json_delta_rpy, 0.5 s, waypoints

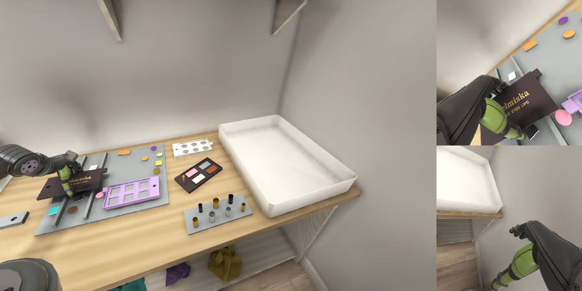R 377 -303 243, 0 0 -100, 100 0 0, 96, tips 15 -12 123, 21 106 124, 4 106 125, -13 107 122, -28 104 102. L 293 675 55, -1 0 -100, -77 -64 0, 91, tips 15 6 125, 21 -100 125, 4 -100 125, -13 -100 121, -28 -96 107. Base. Camera 98 34 545, 73 31 -61, 39 -92 0

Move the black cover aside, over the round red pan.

{"right": {"position": {"x": 1.0, "y": 0.5, "z": -0.5}, "rotation": {"roll": 0.0, "pitch": 0.1, "yaw": 0.0}}, "left": {"position": {"x": -0.7, "y": 0.0, "z": -12.6}, "rotation": {"roll": -0.3, "pitch": 0.2, "yaw": -0.1}, "grip": 0.79, "thumb": {"thumb_x": -0.2, "thumb_y": -38.7, "thumb_z": 0.2}, "index": {"index_x": -0.5, "index_y": 21.1, "index_z": 2.5}, "middle": {"middle_x": 0.2, "middle_y": 11.0, "middle_z": 0.2}, "ring": {"ring_x": 0.0, "ring_y": 6.2, "ring_z": 0.9}, "little": {"little_x": -0.2, "little_y": -1.3, "little_z": -0.2}}, "base": {"forward": -0.1, "left": 0.1, "turn_left": 0.0}}
